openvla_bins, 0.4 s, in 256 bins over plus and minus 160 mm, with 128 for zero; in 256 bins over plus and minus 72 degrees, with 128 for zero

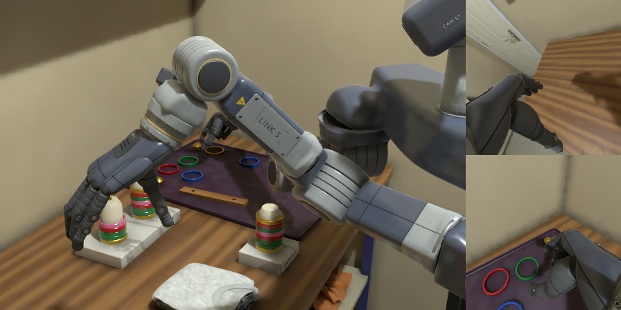R -85 -40 1712, -61 75 25, -10 -39 91, 44, tips 15 6 124, 15 87 126, 6 44 74, -10 40 66, -21 39 59. L -145 94 769, 1 92 40, 95 -13 27, 96, tips 15 12 123, 21 -106 124, 4 -106 125, -13 -107 122, -28 -104 102. Base. Camera 721, -1 -92 -40

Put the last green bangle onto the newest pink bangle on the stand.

126 131 129 128 128 128 118 128 128 128 128 128 128 128 128 128 128 128 128 128 128 128 128 128 128 128 128 128 255 128 128 128 128 128 128 128 128 128 128 128 128 128 128 128 128 128 128
